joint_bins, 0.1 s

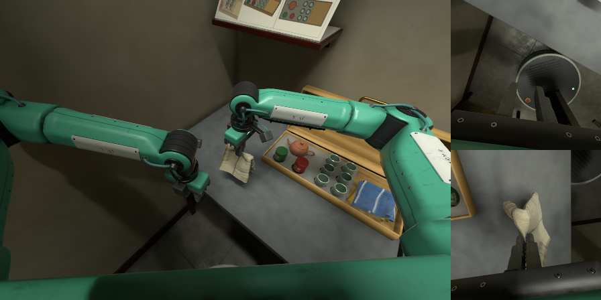R joints 81 29 -82 109 -97 96 31, 519 -73 166, 0 0 -100, -73 68 -1, 3. L joints 94 32 -104 131 -95 79 -108, 382 85 129, -1 1 -100, -46 -89 0, 28. Torso joints 633. Base. Head -3 49. Camera 131 -4 623, 66 -3 -75, -5 -100 0

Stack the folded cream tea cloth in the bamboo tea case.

128 130 128 131 128 128 129 9 128 128 128 128 128 128 128 66 128 128 128 128 128 128
